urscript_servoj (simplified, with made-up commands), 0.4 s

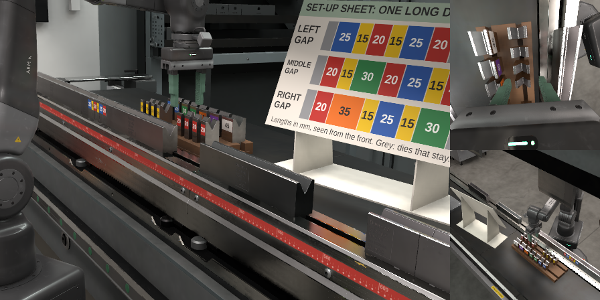R joints 11 19 77 0 83 106, 488 -148 113, 0 -1 -100, -90 44 0, 55. Torso joints 349. Base. Camera -598 -863 339, 84 47 -25, 50 -87 3
servoj([0.1856, 0.3357, 1.3475, -0.0062, 1.4547, 1.8426])
rq_move(128)
set_torso([0.349])
set_base([0.000, 0.000, 0.0000])

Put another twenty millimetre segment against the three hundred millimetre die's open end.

servoj([0.1685, 0.3549, 1.3226, -0.0030, 1.4571, 1.8593])
